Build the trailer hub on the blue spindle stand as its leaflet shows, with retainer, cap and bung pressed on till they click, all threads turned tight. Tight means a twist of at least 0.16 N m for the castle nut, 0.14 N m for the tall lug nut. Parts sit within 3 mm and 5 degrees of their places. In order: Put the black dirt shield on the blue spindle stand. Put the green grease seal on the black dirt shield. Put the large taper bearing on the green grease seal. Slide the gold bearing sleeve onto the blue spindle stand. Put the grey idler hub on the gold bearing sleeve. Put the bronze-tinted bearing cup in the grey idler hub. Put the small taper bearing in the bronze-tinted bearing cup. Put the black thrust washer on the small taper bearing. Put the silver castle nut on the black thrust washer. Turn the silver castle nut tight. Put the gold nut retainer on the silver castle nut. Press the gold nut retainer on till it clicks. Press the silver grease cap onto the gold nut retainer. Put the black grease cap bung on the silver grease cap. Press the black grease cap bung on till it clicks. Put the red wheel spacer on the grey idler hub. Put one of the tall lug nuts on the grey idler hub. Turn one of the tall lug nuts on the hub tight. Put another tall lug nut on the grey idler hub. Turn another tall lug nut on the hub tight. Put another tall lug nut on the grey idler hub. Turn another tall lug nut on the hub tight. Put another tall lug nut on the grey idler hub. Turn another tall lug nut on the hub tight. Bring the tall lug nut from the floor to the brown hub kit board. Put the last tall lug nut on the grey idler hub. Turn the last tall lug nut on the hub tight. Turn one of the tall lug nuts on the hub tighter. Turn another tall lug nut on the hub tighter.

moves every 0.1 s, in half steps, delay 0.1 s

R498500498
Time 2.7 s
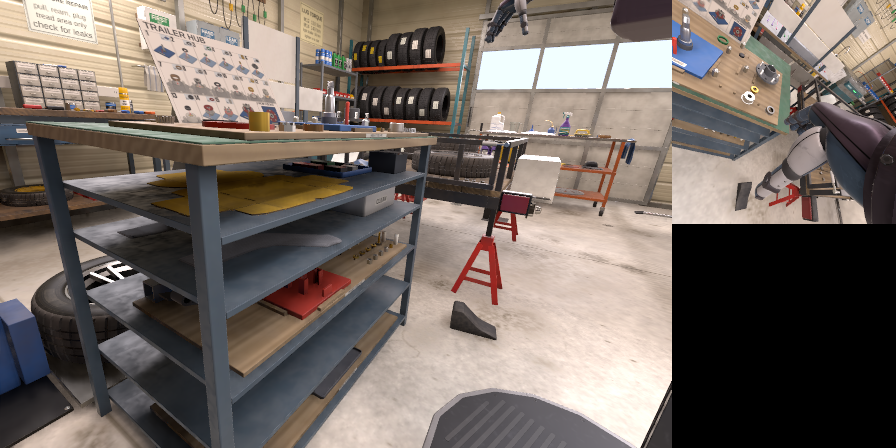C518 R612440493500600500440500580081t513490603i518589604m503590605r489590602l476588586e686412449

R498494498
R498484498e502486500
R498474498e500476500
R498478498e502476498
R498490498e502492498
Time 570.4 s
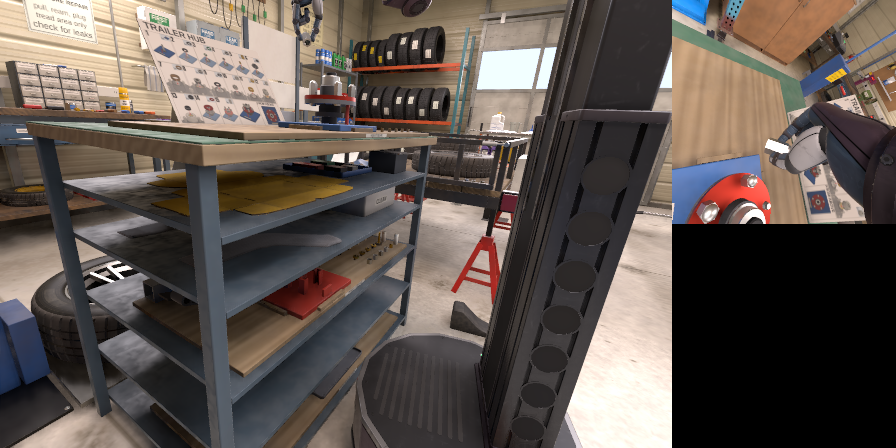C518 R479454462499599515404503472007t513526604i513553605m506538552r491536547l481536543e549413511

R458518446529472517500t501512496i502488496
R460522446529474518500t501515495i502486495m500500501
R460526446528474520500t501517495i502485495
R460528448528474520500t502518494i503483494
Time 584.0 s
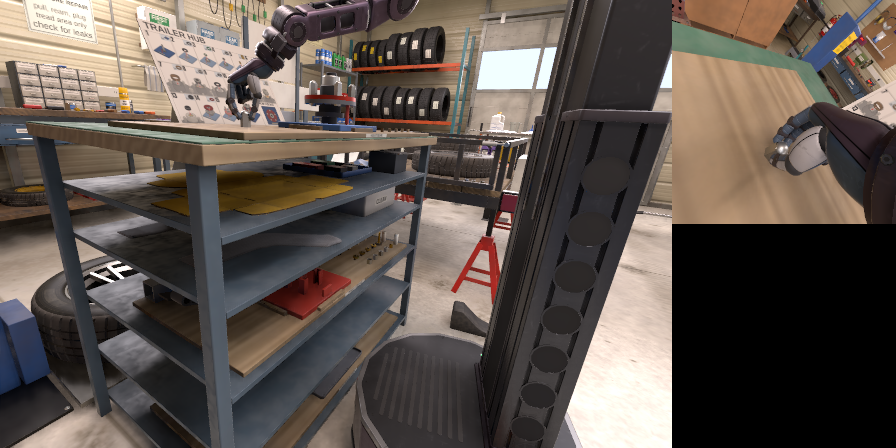C518 R450500434499600500400499505013t512525604i520549605m505551605r492534548l482534543e530431460

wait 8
R503470503
R510440512500498500500
R526428540500490500500
R542438570500484500500t502513496i499493498m500493497r500501499l500501499
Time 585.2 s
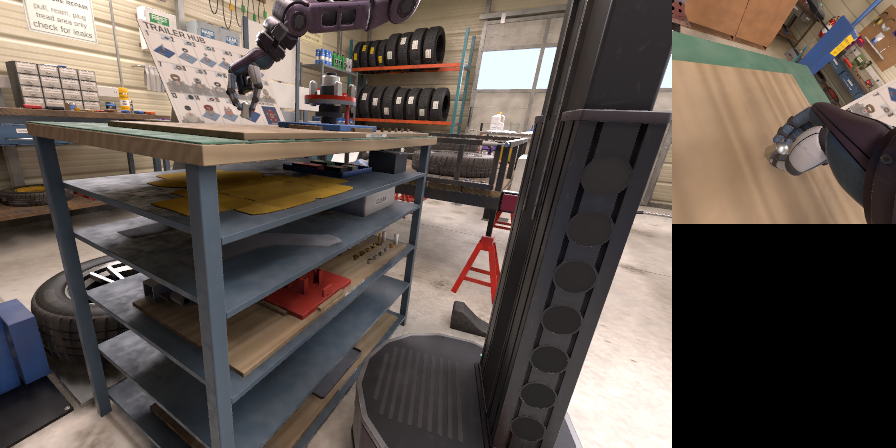C518 R451493435499600500400499504013t512525604i520549605m505551605r492534548l482534543e532431464

R554450589500482500500t502515495i498492497m500492496e549492623
R559454597500480500500t502517494m500491496
R561458597500476498500i498492497r500501500
R559460595500472498500
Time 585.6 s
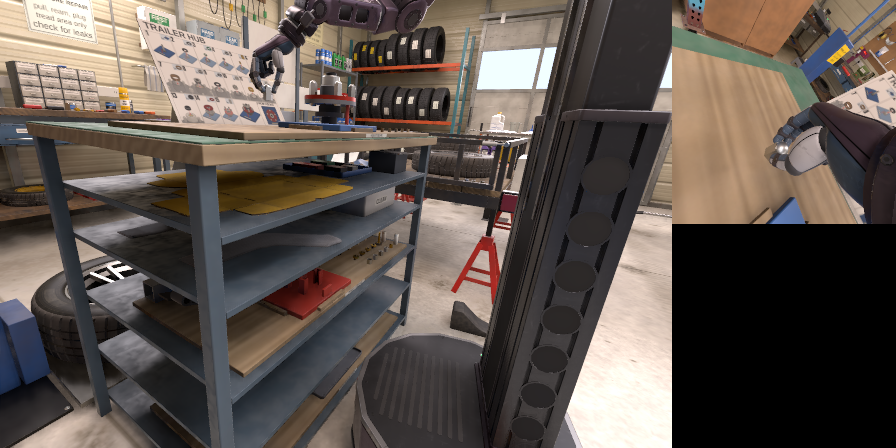C518 R461484452499600501400499492012t512525604i520549605m506551605r492535547l482535542e541430486

R554462589500466498500
R548464580500462498500
R541470568498460498500
R534474559498458500500
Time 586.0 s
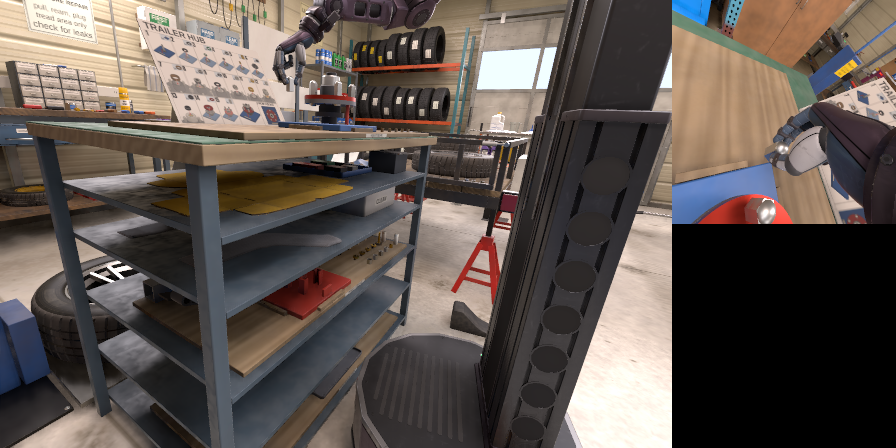C518 R472477470500600501405500467012t512525604i520549605m506551605r492536547l482535542e552420508

R529480547500458500500
R522482540500458500500
R520484533500458500500
R516484530500458500500
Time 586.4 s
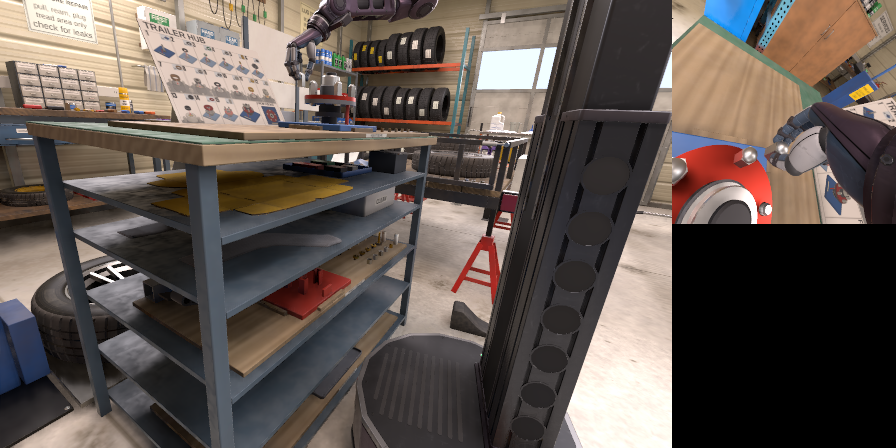C518 R476474477499600501416500446012t512525604i520549605m506551605r492536547l482535542e555414514

R515488524500458500500t501514496i499493498m499493497
R516488522500458498500t501511497i499495498m499494497
R514490519500458498500
R512488519500458500500
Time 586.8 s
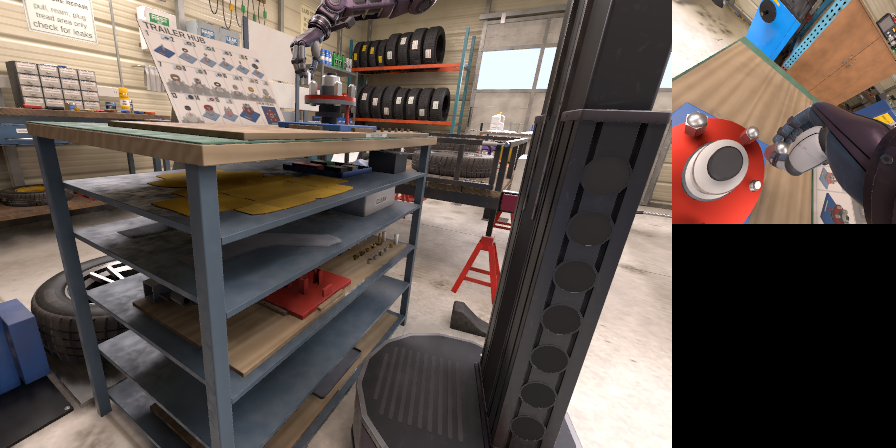C518 R480471482500600500434500425012t512525604i520549605m505551605r492536547l482535542e555410516

R512490519500458500500
R514490519500458500500
R514492519500458500500e484492497
R512496519500460500500e480490496
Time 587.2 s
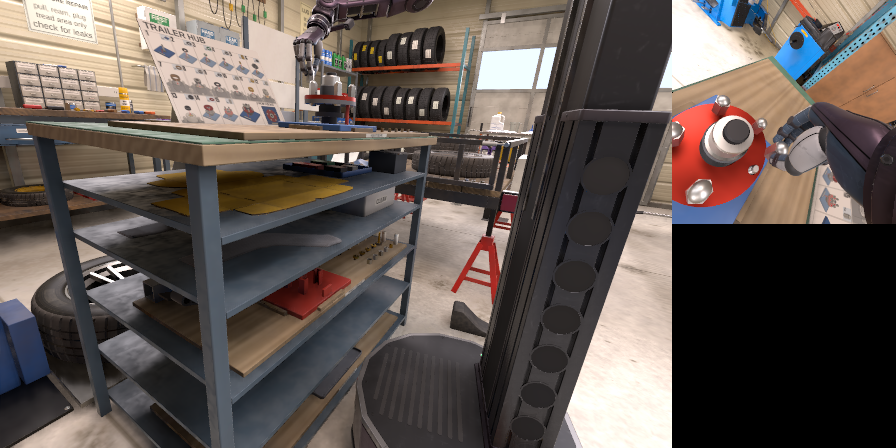C518 R482470487499600500457500410013t512525604i520549605m505551605r492536547l482535542e553409516

R511506517502466500500
R510516512502472500500
R507514506
hold
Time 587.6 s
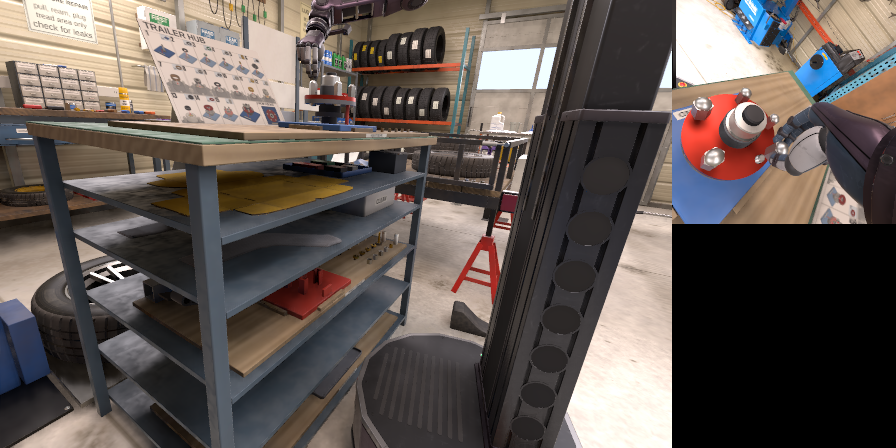C518 R484471490499600500477500403013t512525604i520549605m505551605r492536547l482535542e550408515

R500500498500498498500
hold
hold
hold
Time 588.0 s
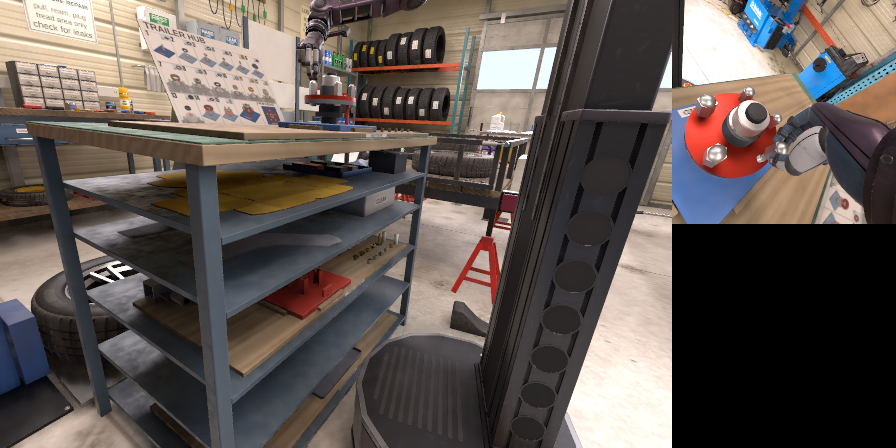C518 R484472490500600500479500402013t512525604i520549605m505551605r492536547l482535542e549409514

R502500498
R504502501502502500500
R504510501
R502518498
R501524496
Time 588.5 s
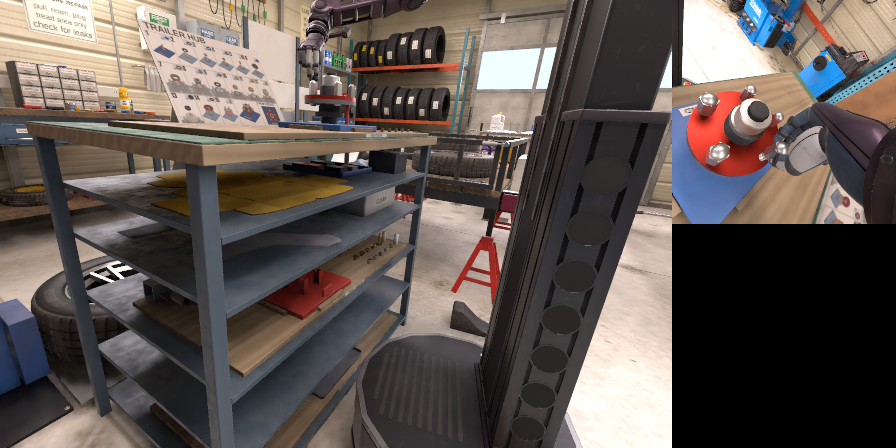C518 R484473491500600501478501403013t512525604i520549605m505551605r492536547l482535542e549409514

R501526496
hold
hold
R502500498t501513496
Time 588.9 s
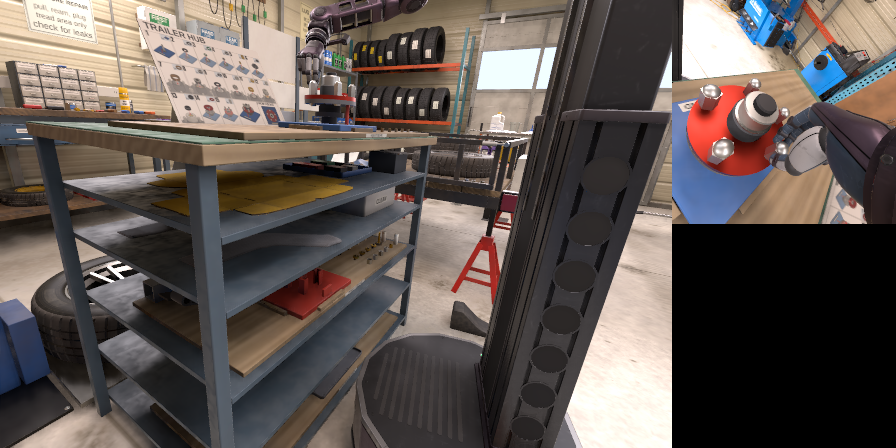C518 R484477490500600501478501403013t512524604i520549605m505551605r492536547l482535542e548411512

Rt501512497
hold
R500500498500524500500t501513496
R500502498500566500500t502515495i499494498m500493497
R498502498500598500500t502517495i498493498m500492497
R500500498500606502500t502517494
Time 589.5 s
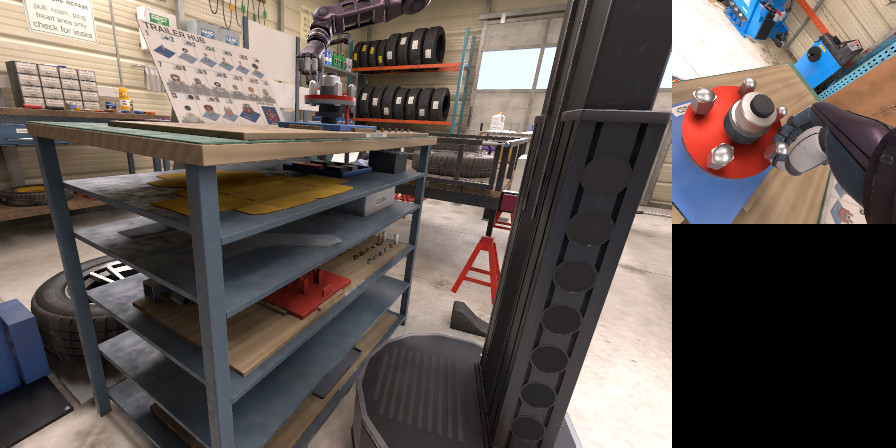C518 R484477490500600501463501407012t512525604i520549605m505551605r492536547l482535542e552411514

R499502496500602502500i498492497m499491496
R499502496500598502500e552518507
R497500493498596502500e551554480
R499500496500602502500t501509498i499496499m500495498
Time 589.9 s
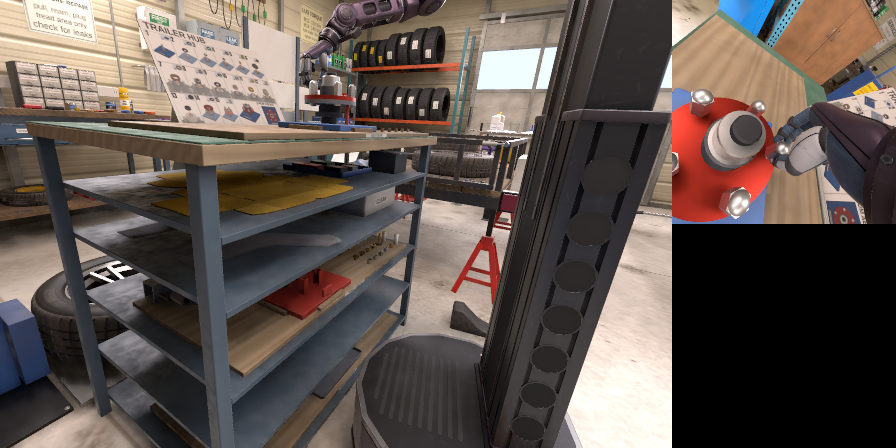C518 R484477490501600501413501450012t512525604i520548605m505551605r492536547l482535542e563411518

R497500497500612502500t501501500i500501500m501500500
R496500499502604502500t501498500i500503500m500502500
R498500500501566504500t501497500i500505500m500504500
Rt501492500i500512500m500509500r500500501l500500501
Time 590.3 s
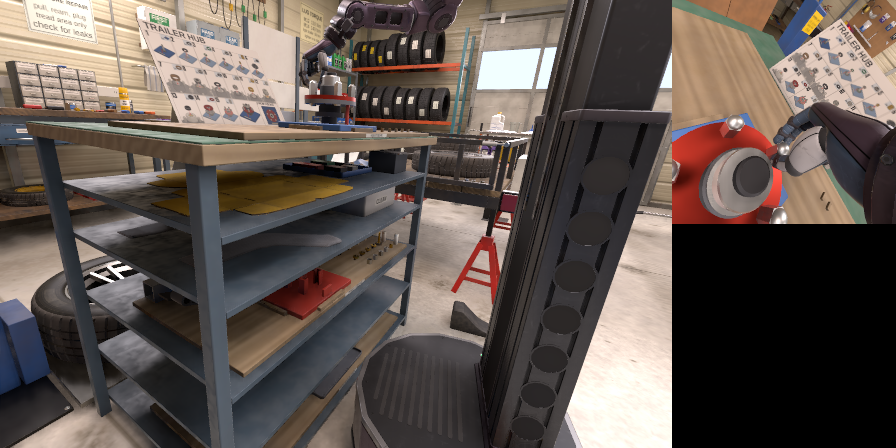C518 R483477490501600500401501515015t511523604i520550605m506553605r492536547l482535542e569424511

Rt501492500m500508500l500499503
Rt501496500r500498505l501498505
Rr500499503l500499503
R501498496l501498503
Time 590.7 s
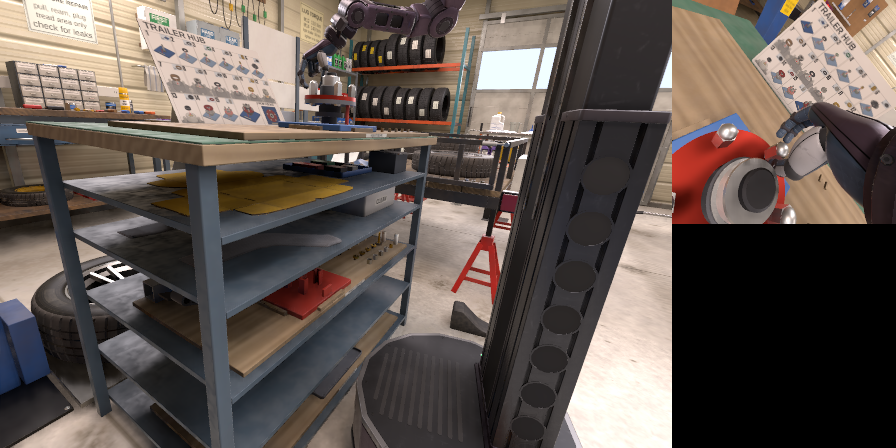C518 R483477491499600500403499526031t512517604i520561605m506561605r492535549l482534545e569426509

R501498494r500500502l501499502
R501498494
Rl500500501
Rr500500502l500500501
Rt502499501l500500501
hold
R501498496500496498500t502498501r500500501
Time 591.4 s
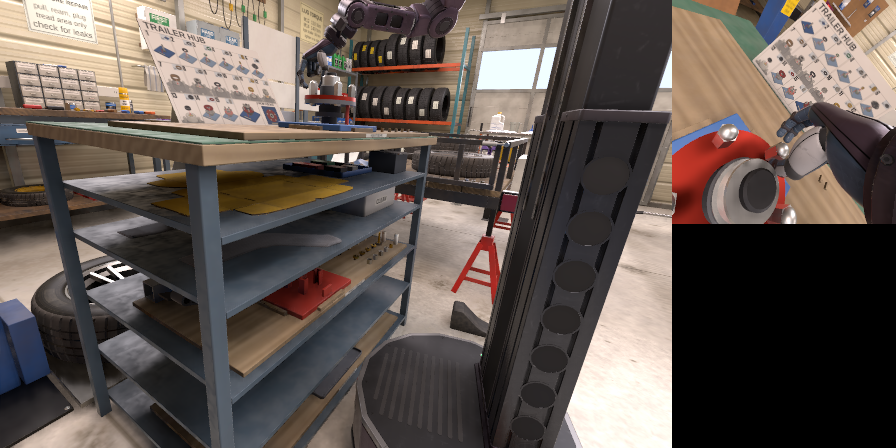C518 R483477490499600500403499526031t512518604i520561605m506562605r492534554l482532549e569426509

R500500498499462485500
R500502500498422471500t502498500
R498502502502394462500
R494502499506388460500t500500499e423456506
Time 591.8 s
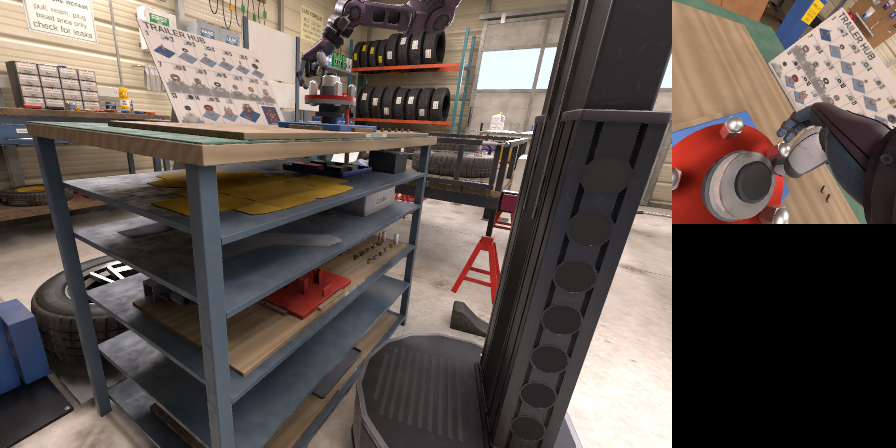C518 R484478490508600501400508503032t513517605i520561605m506562605r492534555l482532550e566422512

R493502492514384464500
R496504489519384467500t499506500i500496500m500496500
R500500490517384479500t499504500
R506500493510384490500t499504500i500496500m500495500
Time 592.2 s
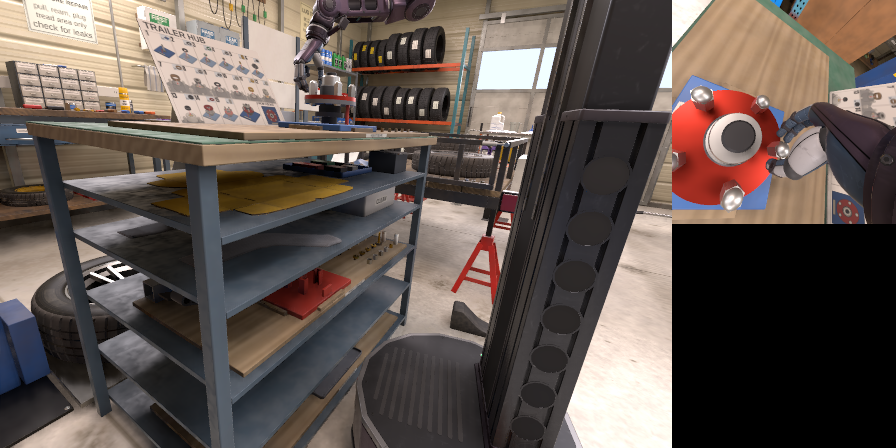C518 R483479490524595521428532439030t513518604i520561605m506561605r492534555l482532550e551415511

R507498495502382498500i500496500m500495500e464472494
R509498498500392500500t499500500i500498500m500498500e467462501
R502498498500466502500t500505499e482468508
R496500499500552500500t501513497i499496499m499496498r500500498l500501499
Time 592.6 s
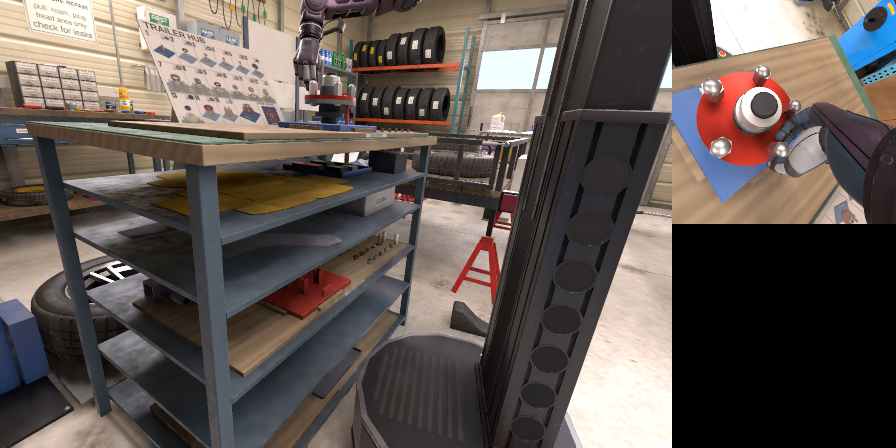C518 R484479490505593537490538408022t513520605i520556605m506555605r492534555l482532550e543410509

R494500501500612500500t502518495i499493498m499493497l500500498
R496498501500630500500t502518495r500500498l501500498
R496498499502634500500i499492498m500495498r500500498l501500498
R498498500502634500500m500494498r500500498l501500498
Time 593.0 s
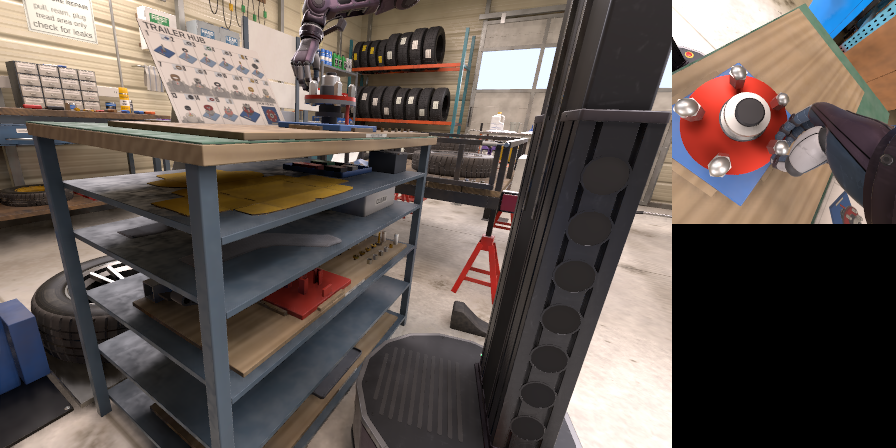C518 R483479491523593531447538425016t511525604i520554605m505552604r492534553l482533548e545409511

R498498500502634502500t504515495r499500498l500500498
R500498502502634502500t505516495r499500498l500500498
R500498502502634502500
R502498502500636500500r500501498l500501498e508518493
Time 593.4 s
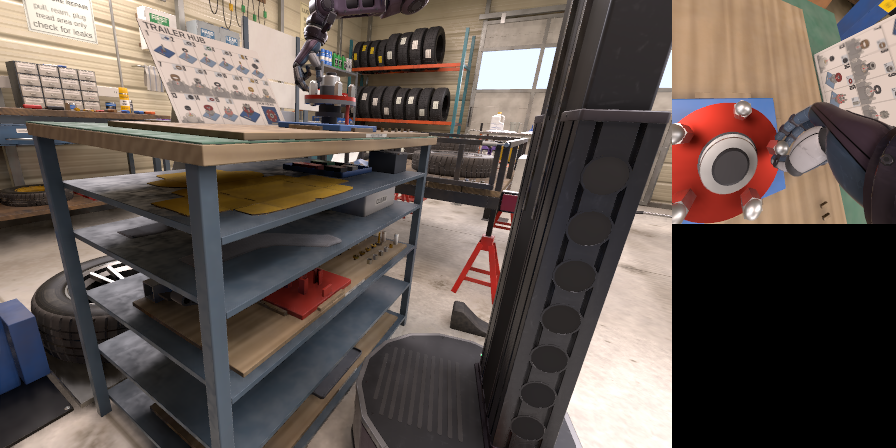C518 R483479491538592504408538491015t511525604i520554605m505552604r492534551l483533546e549412512

R502498500500634500500e490496498
R504498501500634500500t504514496r500501498e474470505
R504498501502634500500e460450506
R504498499502636500500t503511497i499495499m500496499e453444502
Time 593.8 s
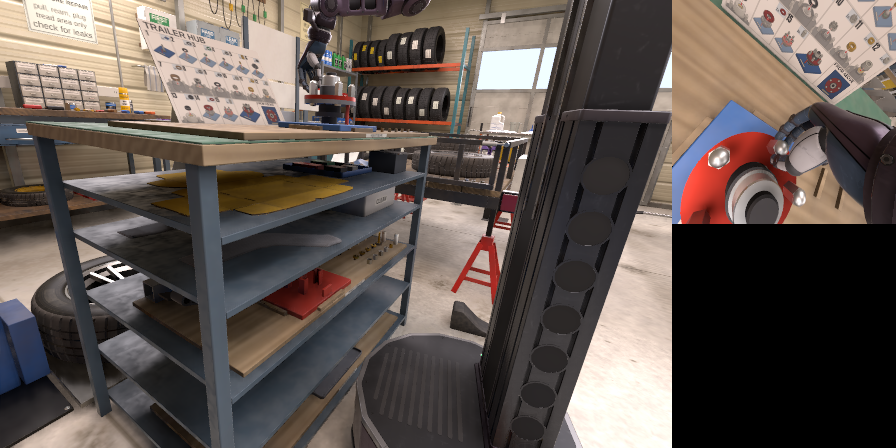C518 R484479491527592473434538564015t511525604i520554605m505552604r492535549l482534544e549412512

R504498499502634500500t501504499i500498500m500499500e448444495
R504498499502622500500t500499500i500501500m500501500r500500501e449442491
R500498500500548498500t500497500i500503500m500503500
R496498499500456498500t501496500i500505500m500505500e489466506
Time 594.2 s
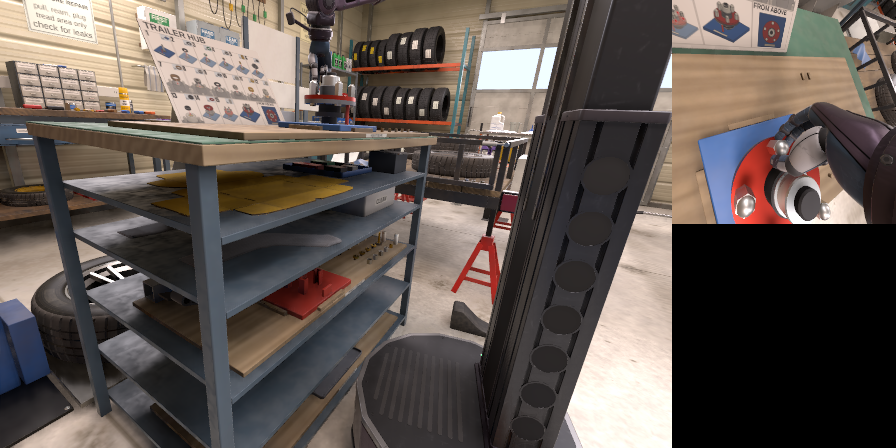C518 R484479491495593463511537592018t510523604i520555605m505553604r492535548l482534544e538399511

R494498499500390500500t502494500i500506500m500506501r500499502l500499502
R494498499500372500500i500504500m500505501r500499504l500499504
R495498495500368500500t501497500m501504501e509480514
R495498493500368500500r500500503
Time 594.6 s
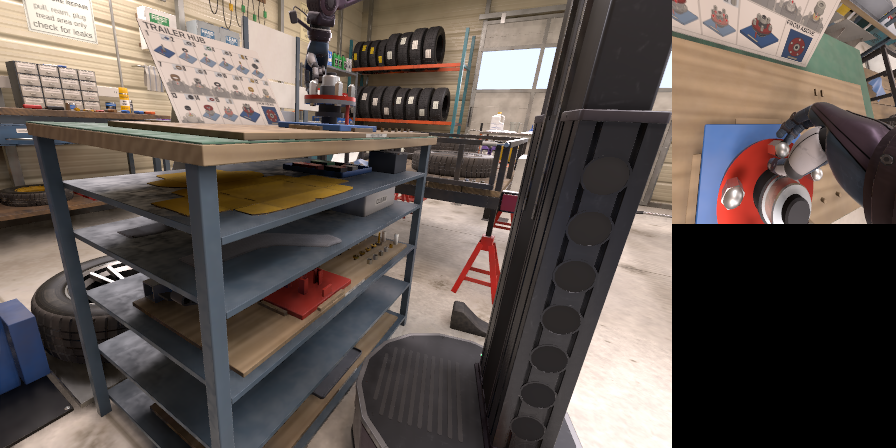C518 R483479491516593466462538585029t512518604i520561605m505559605r492534551l482533546e539396513

R496498489498368500500l500500501
R498498489498368500500r500500502l500500501e499486504
R500498492500366500500l500500501e496484501
R502498492500368502500r500500502l501500501e492488498
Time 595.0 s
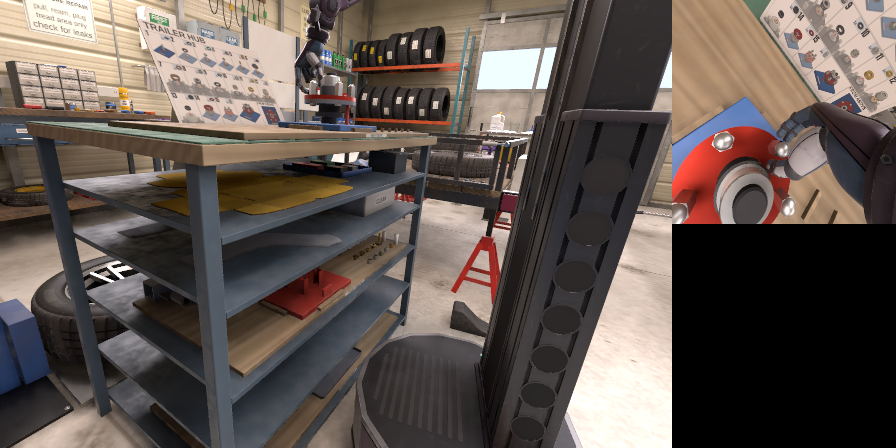C518 R483479490537592489412539526032t512517604i520561605m506561605r492534554l482533548e539393514

R504498491500368502500r500500501l501500501
R504498491500366500500t500504500i500496500m500495500l500500501
R504498491500366500500t500505500i500495500l500500501
R508500493500366500500m500495500
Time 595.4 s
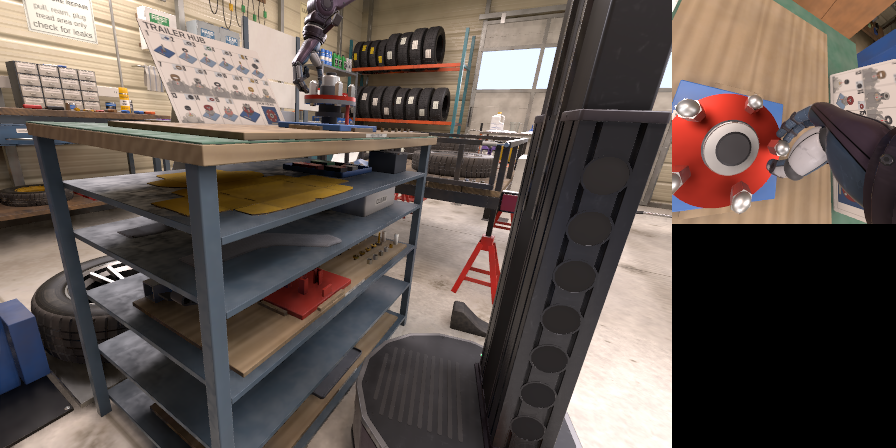C518 R483479490532593521422538450030t512518604i520560605m506560605r492534555l482533549e538392514

R510500494498368500500t500504500i500496500m500496500
R509498496500372500500t500503500m500499500e481512482
R507498497500410500500t501500500i500499500m500499499e485504486
R502498498500456500500t501506498i500498499m500496498r500500499l500500499
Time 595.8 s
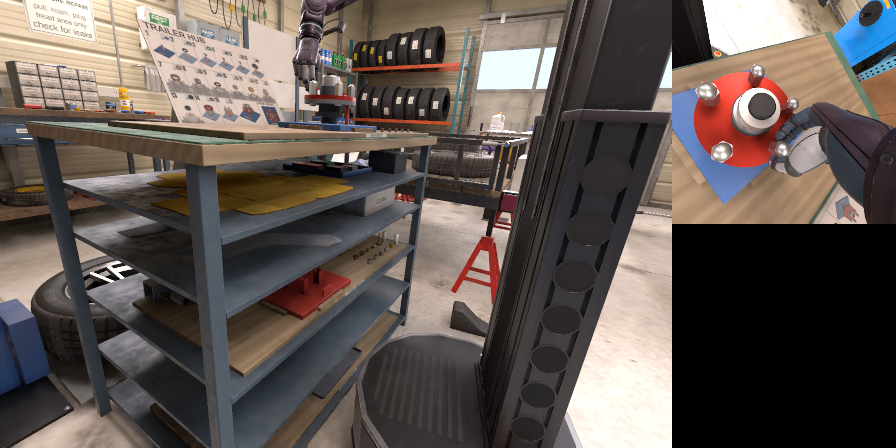C518 R484479490506593537487537408020t512523604i520555605m506555606r492534555l482533550e536396511

Rt501512496i499495498m499493497r500500497l501500498
Rt500510497i499496499m499494498
Rt500510498i499496499m500493498l501500498
Ri500496499r500500498l500500498
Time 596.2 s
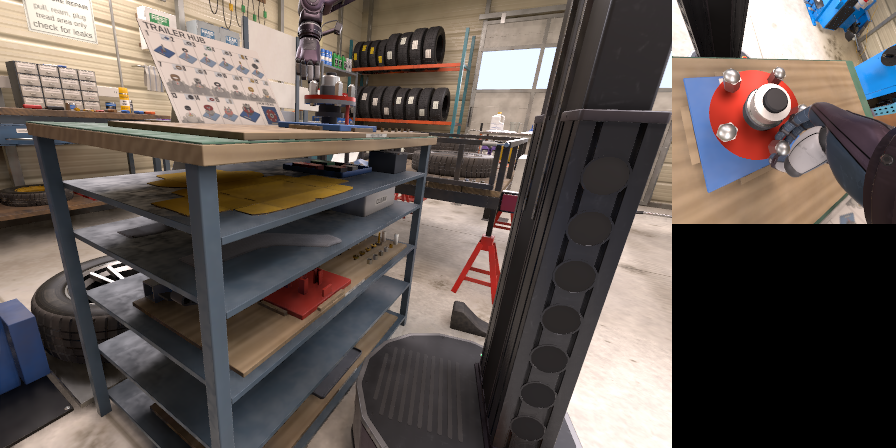C518 R483479490499593537505537407018t513524604i519554605m505555605r492534553l483533548e535396510

Rr500500498l500500498
R502498500t500510497r500500498l500500498
hold
Ri499496499r500500498l500501498
Rt501511497i499494499m499492497r500500498
Rt502513496i499493498m499491497
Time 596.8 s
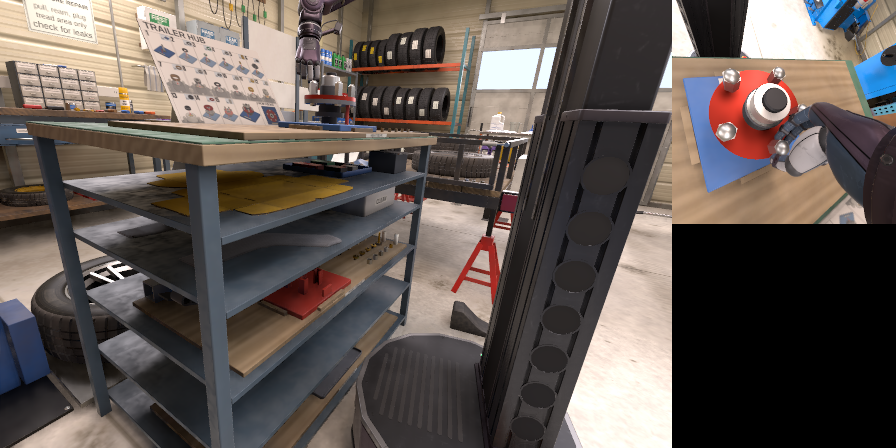C518 R483479490499593537505537407017t512525604i520554605m505555605r492534550l482533544e535396510

Rt502514496r500501498l500501499
R500500498502520500500
R498500500502566500500
R496500499502608500500r499501499l500501499e513488515
R494500501502630500500t502512496
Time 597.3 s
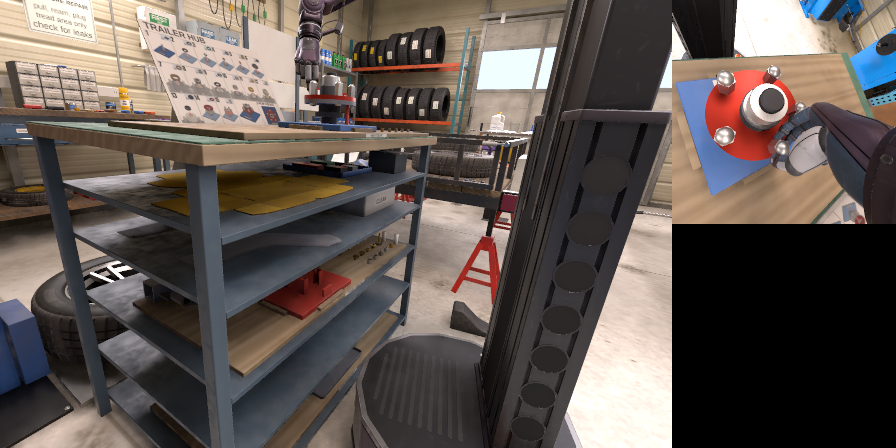C518 R483479490504593537491537408015t512525604i520553605m504554605r492535548l482534543e535395511

R495500503502634500500t502511496i499494498m501493497r500501499
R495500503500634500500r500501500
R497498503500632500500t502510497m500494498e506484510
R499498504500632500500t503513496i498494498m500493497
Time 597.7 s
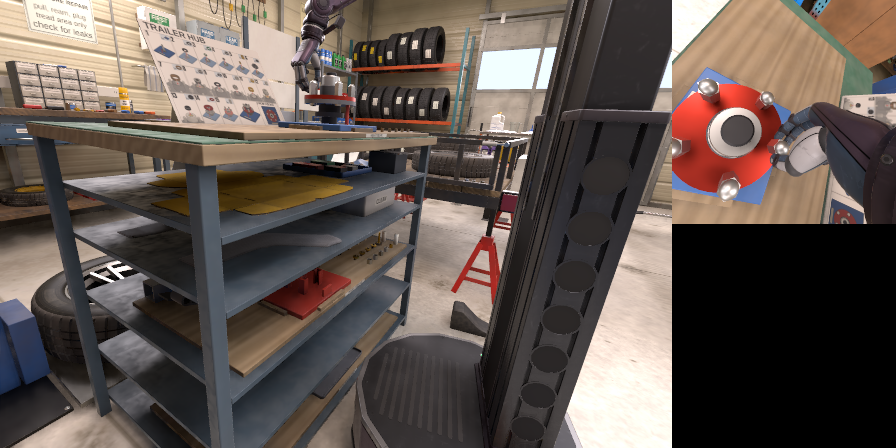C518 R483479491531592522425538446015t512525604i521553605m505553605r492536547l482535542e538393514

R501498504502632500500t503514496i498493498
R501498504502634500500
R502498502502634500500e502508498
R503498503500634500500
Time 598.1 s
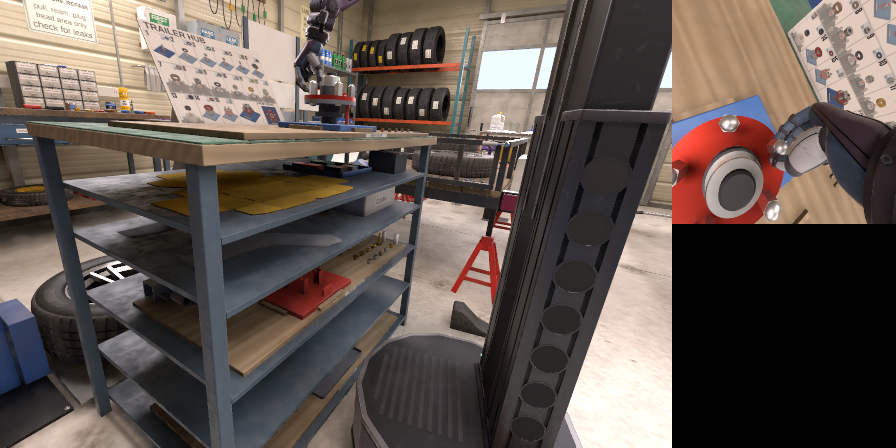C518 R483479491537592491410538522015t512525604i520553605m505552605r491536547l482535542e539392515

R503498503500634500500
R504498501500634500500i499494498m500495498e490516488
R504498499500634500500t501508498i499497499m500498499
R504498499500634500500t500501500i500499500m500499500e478506481
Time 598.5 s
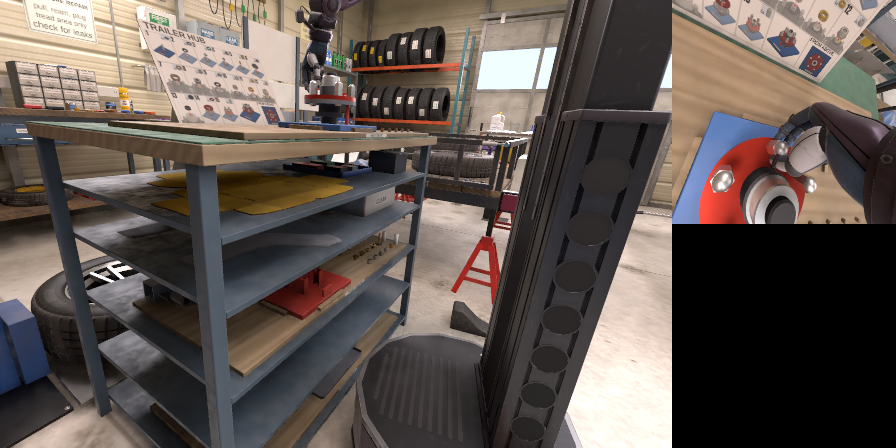C518 R484479491517593466458538583015t512524604i520552604m505552604r491536547l482535542e539395513

R502498498500590498500t501498500i500502500m500502500
R498498498500500498500t502497500i500505500m500504500
R495498497500418498500t502496500i500507500m500508500r500500501l500500501
R495500497498376500500t502496500i500506501l500499503
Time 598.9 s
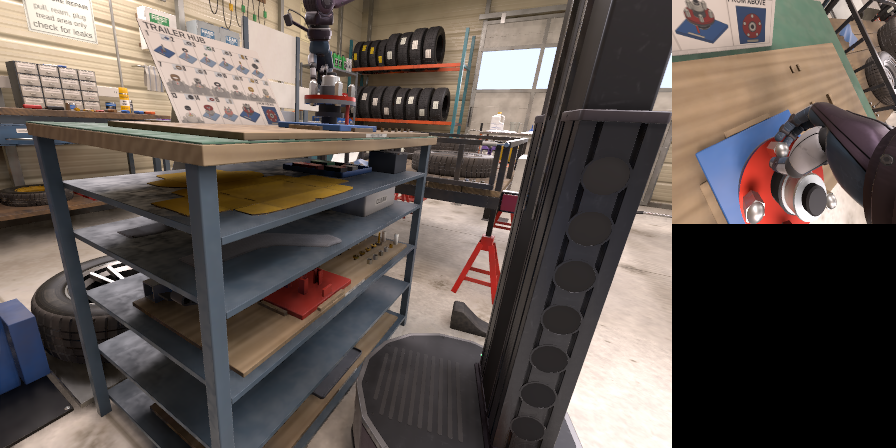C518 R483479491497593463508537593021t511521604i520554604m505554604r491536547l482535542e536396511

R495498495498368500500m500505501r500498505l501498505e511480515
R495498493498366500500r500499503l500499503
R496498491500368500500i500501500r500498504l501498503
R498500491500368500500r500498503l501499502e503484507
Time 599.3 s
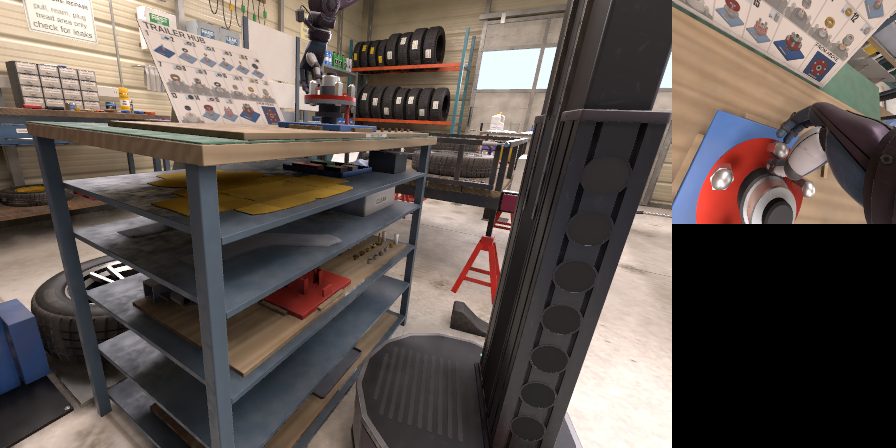C518 R483479491526592472437538568031t513517604i520560605m505561605r492535551l482534547e538393513

R500498492500368502500r500499503l501499502e497482503
R502498490500366500500
R502498490500368500500l500500501
R504498491500368500500r500501501
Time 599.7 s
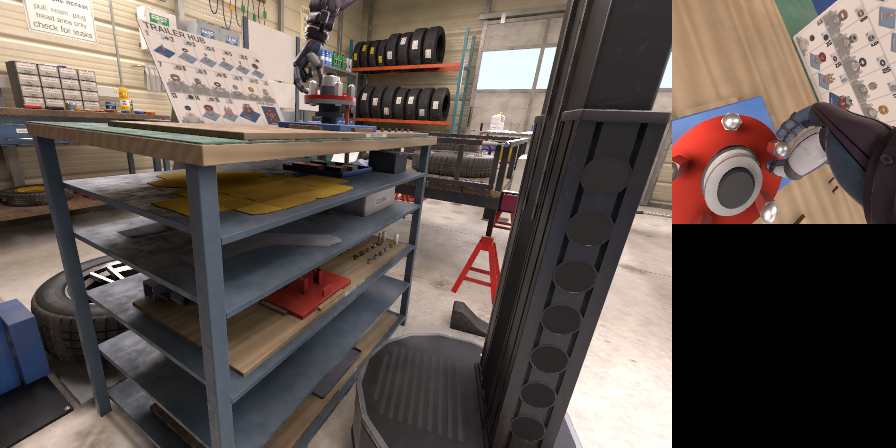C518 R483479491538592502408538497032t513517604i520561605m505561605r492533554l482532549e538390514

R506498493498368500500t500505500i500495500m500495500l500501501
R506500493498366500500
R508500493500364500500i500495500m500495500
R508500493500366500500t500504500i500496500m500496500e483514482
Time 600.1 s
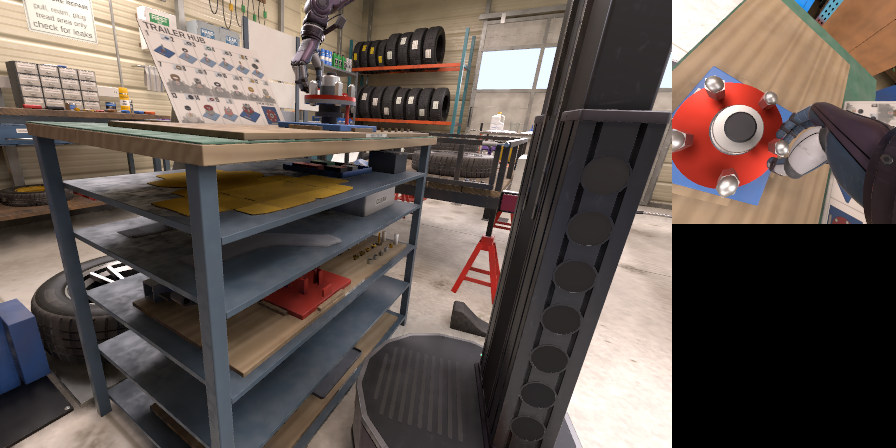C518 R483479490524593529443538427025t513520604i520558605m505558605r492534555l482533550e537393513

R507498497500410500500t500501500i500499500m500499500
R500498498500502500500t500503499i500498499m500498499
R496500499502584500500t500510498i499496499m500496498r500500498l500500498
R496500501502624500500t501516495i499492498m500493497e513482515
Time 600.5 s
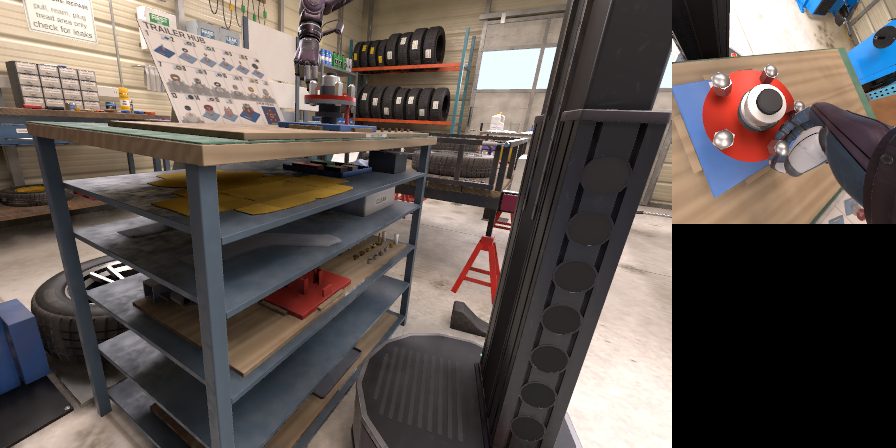C518 R483479490508593537481538409019t513523604i520555605m505554605r492534555l482533550e536394511

R495498503500632500500m500493497r500500498l501500498
R495498505500634502500t502516495i499492498m499491497r500500498l501500498
R497498505502634500500m499489497r500500498
R497498505502632500500t502513496i499493498m499491497r500500498l500500498e503486507
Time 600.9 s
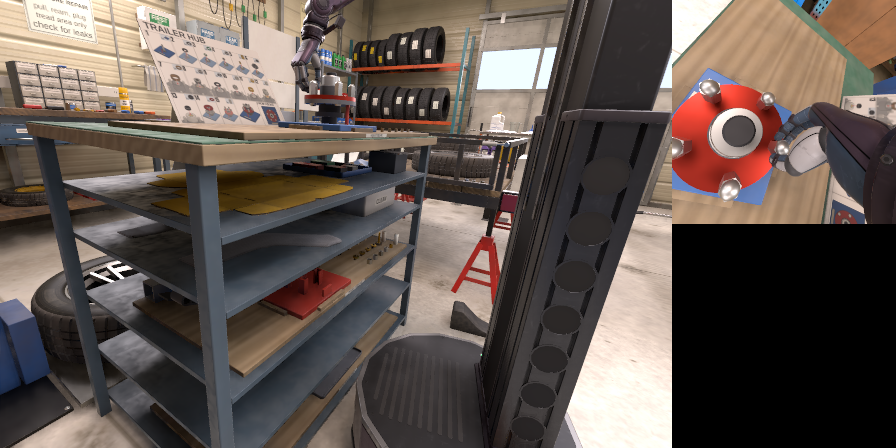C518 R483479490531592522425538446016t513525604i520553605m505555605r492534553l483533548e537391513

R499498506500634500500t501512497i499494498m500492497r500500498l500500498
R501498506500634500500t500509498i499496499m500494498r500500498
R503498505502634500500t500508498i499497499r500500498l500500498e500508498
R503498505502634500500t500509497m500495498r500500498
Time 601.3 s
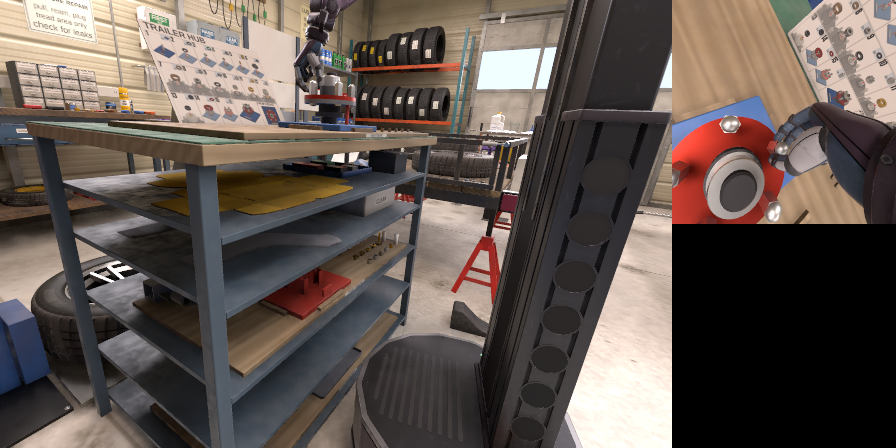C518 R483479491537592491410538522016t513524604i520553605m505553605r492534550l482533545e538391514

R505498503502632500500r500501498l500501499
R505498503500634500500l500501499e492516488
R508498502500634500500t501505499i500498500m500498499
R508498500500634500500t500501500i500500501m500499500r500499501l500499500e481512482
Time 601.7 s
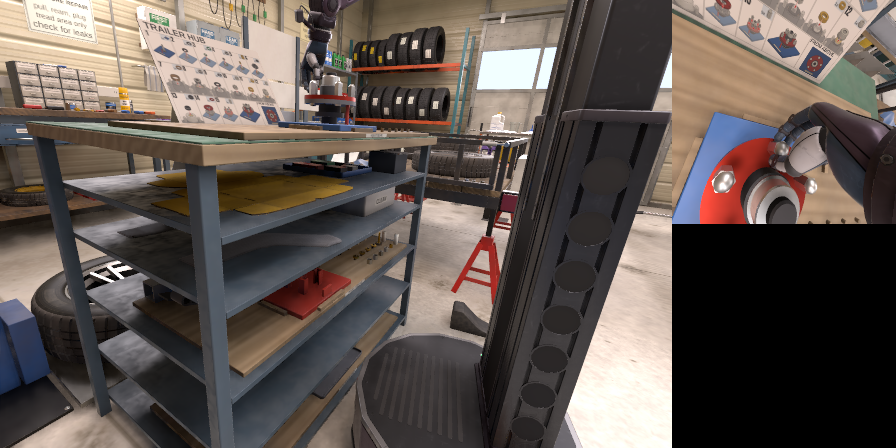C518 R483479491517593467458537583017t513523604i520553605m505553605r492535548l482534544e537393513

R507498497500612500500t500498500i500502500m500502500e479502483
R505498497500566500500t500496500i500505500m500504500
Rt501494500i500508500m500508500r500500501l500500501
Rt501496500r500500503
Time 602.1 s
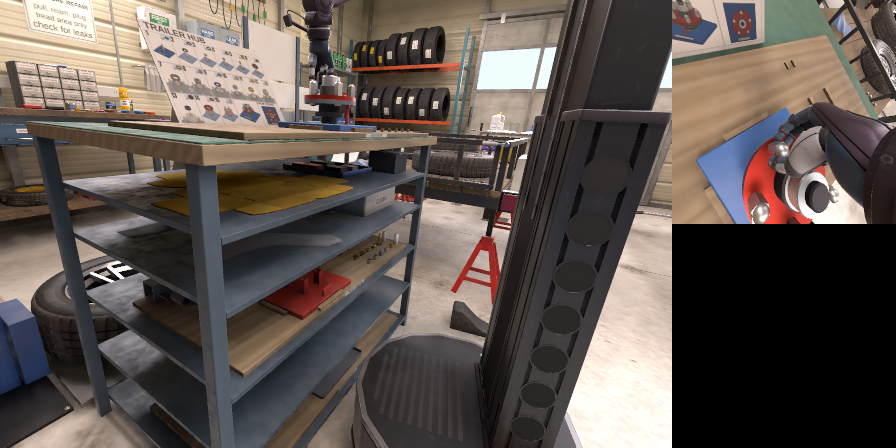C518 R483479491491593464522538590021t512521604i520555605m505555605r492534549l482533544e534394510

Rt500498500l500500503
R500500498500494498500r500499503
R498500498500456500500r500501503
R497502497500410500500r500501503l500500501e504486509
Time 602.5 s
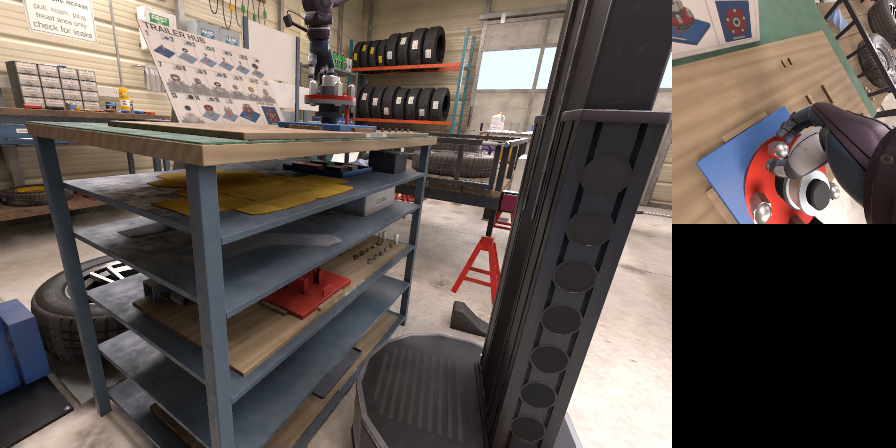C518 R484479491491593464523538590032t513517604i520561606m505562605r492533552l482533546e534394510

R495502497500378500500l501500503
R495500497500368500500r500500502
R495498495500368500500e508482512
R495498493500368500500l500500501
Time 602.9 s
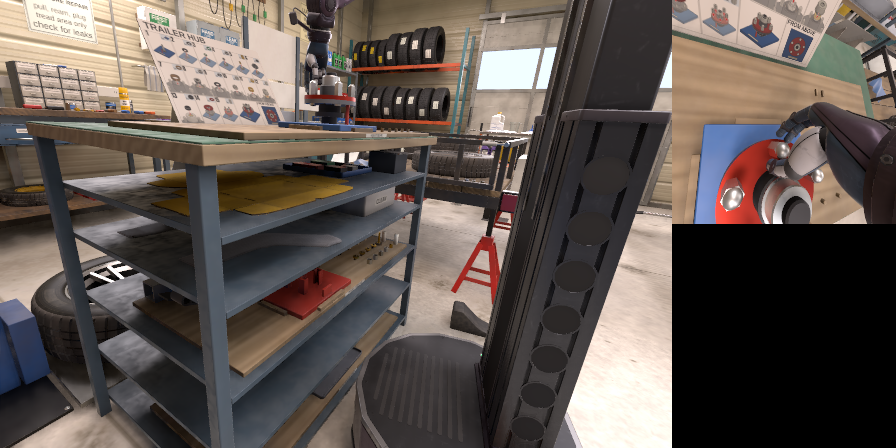C518 R483479491516593466462538584032t513517604i520561606m505562605r492534555l482533549e536392512

R498498491500368500500
R498498491500368500500e501486504
R500498492498368500500e494486499
R502498490498366500500
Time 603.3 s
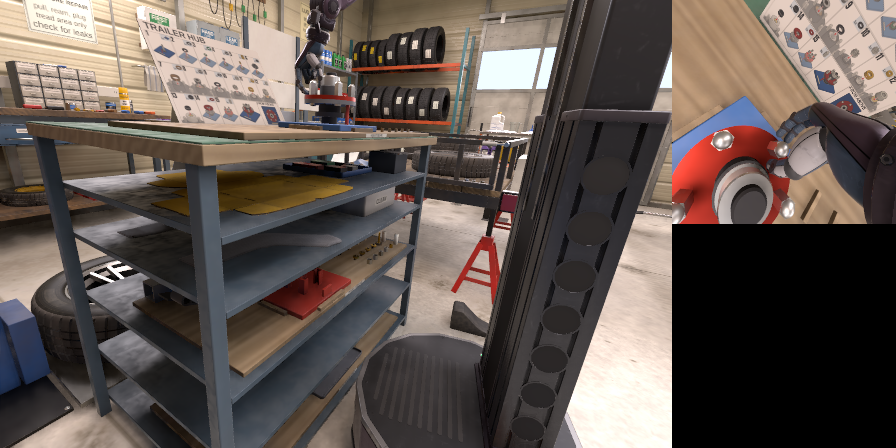C518 R483479491537592490411538526032t513517604i520561606m505562605r492534556l482533550e536389513

R502498490500366500500
R504500491500366502500t500504500i500494500m501496500
R506500493500366500500t500505500m501495500
R508498493500366500500i500494500m500495500
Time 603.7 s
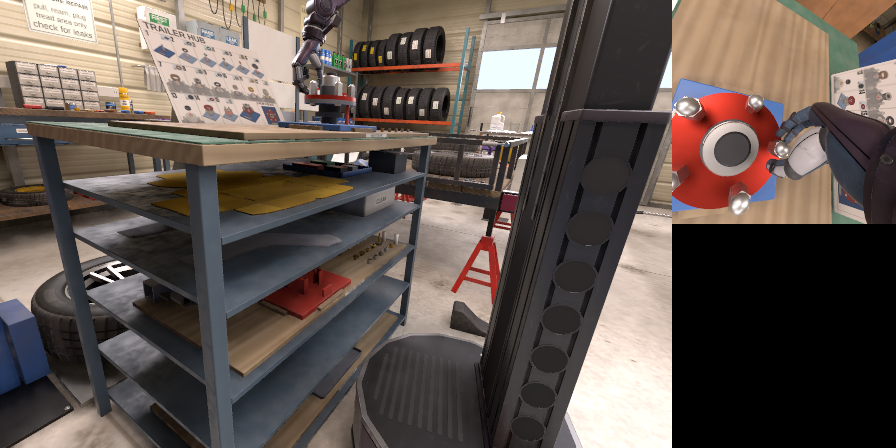C518 R483479490532592521423538449030t513518604i520560606m505561605r492534556l482533550e535389513

R508498493500366500500t500504500m500495500e489518485
R509498496498378500500t500501500m500499500e487512485
R505500497500454500500t500503499i499496499m500499499r500500499
R500500500500546500500t501509498i499493498m500496498r500500498l500500498
